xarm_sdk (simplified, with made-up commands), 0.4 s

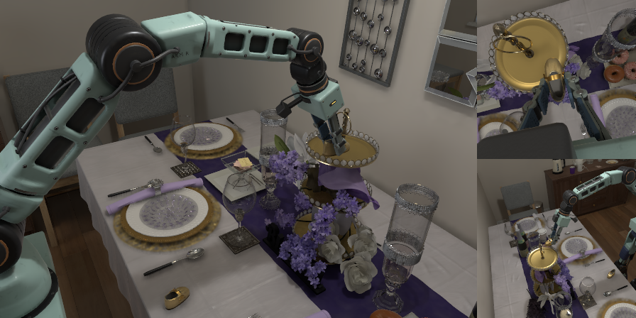R 757 -8 434, 46 2 -89, 3 -100 0, 30. Camera 134 -617 875, 44 75 -50, 86 -51 0
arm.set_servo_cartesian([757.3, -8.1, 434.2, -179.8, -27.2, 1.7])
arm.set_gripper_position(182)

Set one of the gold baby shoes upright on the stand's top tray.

arm.set_servo_cartesian([802.7, -4.0, 423.8, -179.6, -27.7, 1.6])
arm.set_gripper_position(161)
